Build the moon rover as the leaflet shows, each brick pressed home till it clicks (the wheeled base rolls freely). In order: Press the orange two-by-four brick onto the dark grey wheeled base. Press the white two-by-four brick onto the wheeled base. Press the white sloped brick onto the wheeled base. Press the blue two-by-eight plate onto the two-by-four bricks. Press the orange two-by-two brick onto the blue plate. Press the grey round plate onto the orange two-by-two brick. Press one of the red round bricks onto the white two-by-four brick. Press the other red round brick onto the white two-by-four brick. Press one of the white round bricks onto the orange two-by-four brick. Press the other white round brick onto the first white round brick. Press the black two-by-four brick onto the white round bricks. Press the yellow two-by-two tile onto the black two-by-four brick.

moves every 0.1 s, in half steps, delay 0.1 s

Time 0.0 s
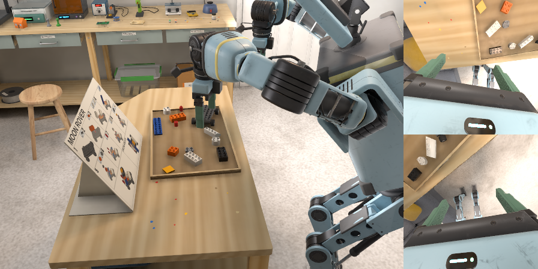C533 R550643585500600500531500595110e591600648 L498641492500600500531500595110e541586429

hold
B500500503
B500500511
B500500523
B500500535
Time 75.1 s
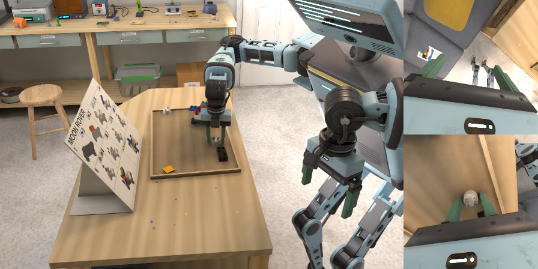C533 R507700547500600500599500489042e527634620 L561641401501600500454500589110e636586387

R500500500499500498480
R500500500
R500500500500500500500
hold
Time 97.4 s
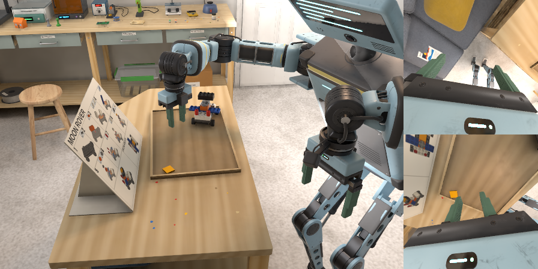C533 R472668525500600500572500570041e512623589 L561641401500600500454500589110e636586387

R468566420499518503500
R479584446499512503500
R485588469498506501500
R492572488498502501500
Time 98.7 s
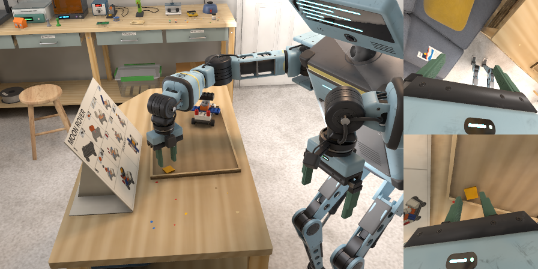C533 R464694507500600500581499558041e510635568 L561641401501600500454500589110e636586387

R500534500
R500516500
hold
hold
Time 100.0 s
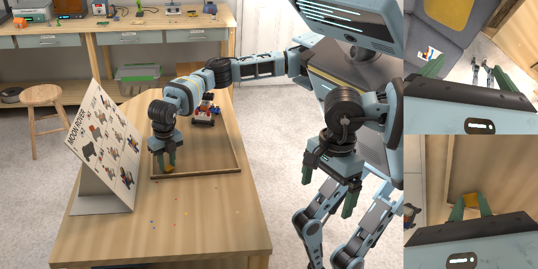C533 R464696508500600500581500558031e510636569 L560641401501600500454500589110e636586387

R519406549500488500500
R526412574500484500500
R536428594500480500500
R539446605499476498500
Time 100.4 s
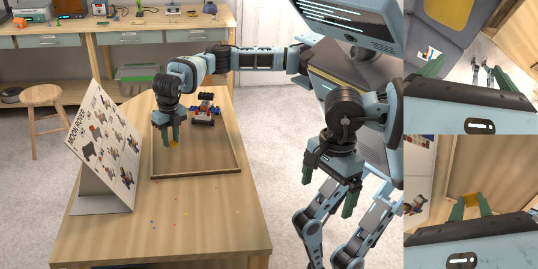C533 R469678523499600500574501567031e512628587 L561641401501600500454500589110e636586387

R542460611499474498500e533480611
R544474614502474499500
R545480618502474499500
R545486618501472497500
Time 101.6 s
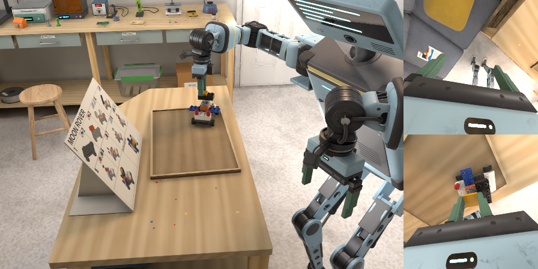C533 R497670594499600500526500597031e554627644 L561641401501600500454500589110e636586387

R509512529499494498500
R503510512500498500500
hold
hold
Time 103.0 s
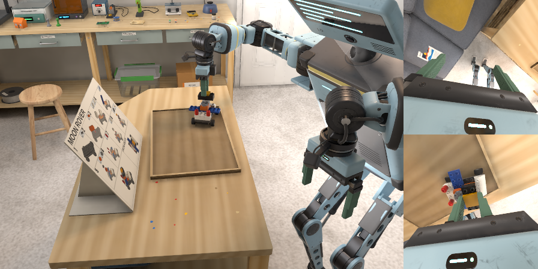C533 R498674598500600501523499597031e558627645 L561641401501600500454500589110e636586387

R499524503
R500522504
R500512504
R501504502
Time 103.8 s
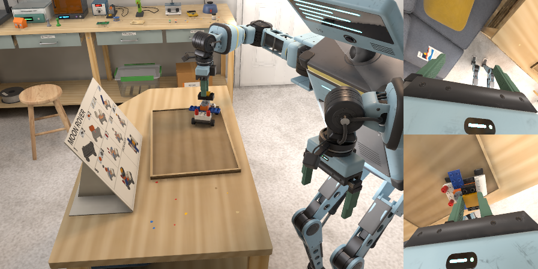C533 R498674598500600500523500597031e558627645 L561641401501600500454500589110e636586387

R500500500500500500510
R500500500500500500507
hold
hold
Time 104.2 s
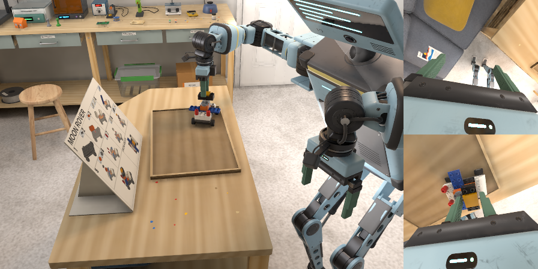C533 R498674598500600501523499597038e558627645 L561641401501600500454500589110e636586387

hold
hold
R500474500
R507448497
R539438488
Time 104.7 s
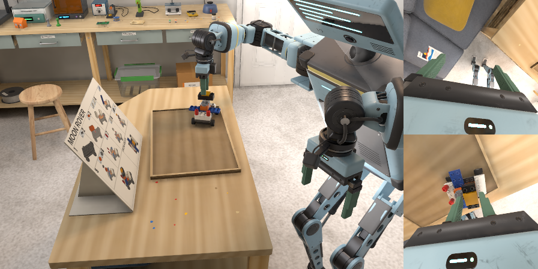C533 R498668598500600500523499597038e557626645 L560641401501600500454500589110e636586387

R568438481500498500540e518502509
R567436481500498500540e514506507
R548432488499500498540
R523436493501500497537
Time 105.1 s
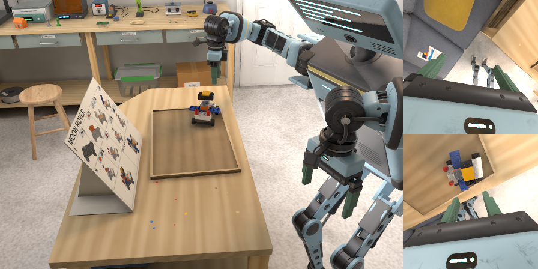C533 R511654594500600500522500597068e560627646 L561641401501600500454500589110e636586387

R507446497
R500468500
hold
R500500500
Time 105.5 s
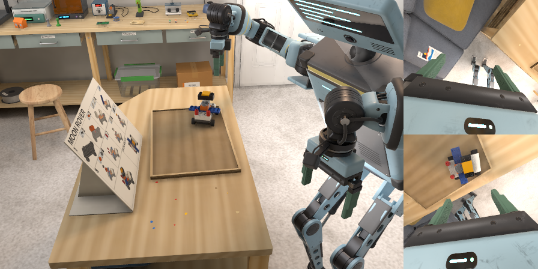C533 R512647594500600501522499597090e557626645 L561641401501600500454500589110e636586387

hold
hold
hold
hold
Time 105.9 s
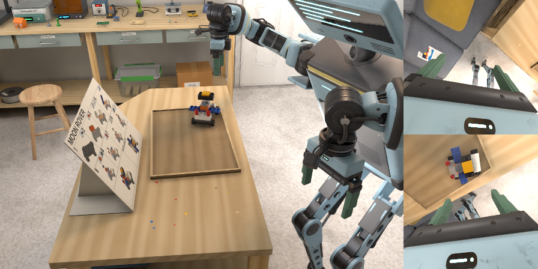C533 R512647594500600501522499597090e557626645 L561641401501600500454500589110e636586387

hold
hold
hold
hold
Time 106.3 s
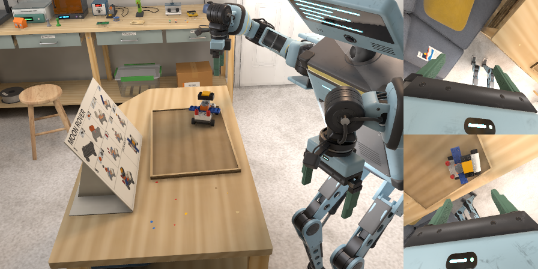C533 R512647594501600501522499597090e557626645 L561641401501600500454500589110e636586387

done
